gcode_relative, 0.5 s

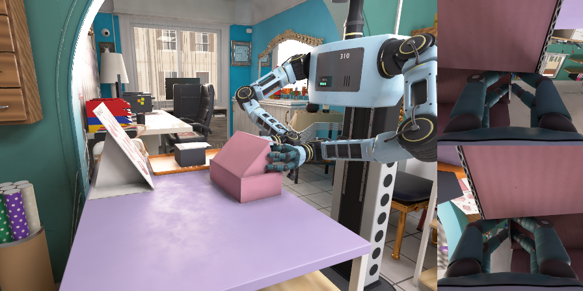R 470 -94 913, 100 -9 0, 9 99 11, 0, tips 19 -9 130, 19 5 129, -19 7 130, -19 -7 131. L 470 88 914, 100 10 0, -10 99 -11, 0, tips 19 7 130, 19 -7 131, -19 -8 129, -19 7 129. Base. Camera 908 674 1130, -41 -88 -23, -90 43 -1

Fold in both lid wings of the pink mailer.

T1 M100 (ring) 0.0 0.5 -1.2
T2 G91 G1 X0.3 Y-0.3 Z0.2 A0.0 B0.0 C0.0 S34.5
T2 M100 (thumb) 0.0 32.2 3.6
T2 M100 (index) 0.0 -39.5 6.6
T2 M100 (middle) 0.0 -32.6 4.9
T2 M100 (ring) 0.0 40.2 6.9
